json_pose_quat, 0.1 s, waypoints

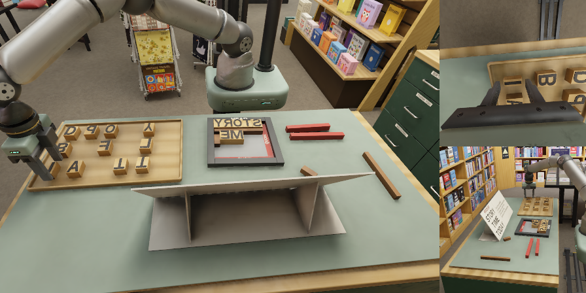R 473 -521 46, 0 0 -100, -100 0 0, 54. Camera 896 -152 498, -71 8 -70, 10 100 2
{"arm": {"position": [0.473, -0.521, 0.046], "rotation": [0.001, 0.707, -0.707, 0.001], "gripper": 0.054}}

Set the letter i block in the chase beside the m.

{"arm": {"gripper": 0.030}}
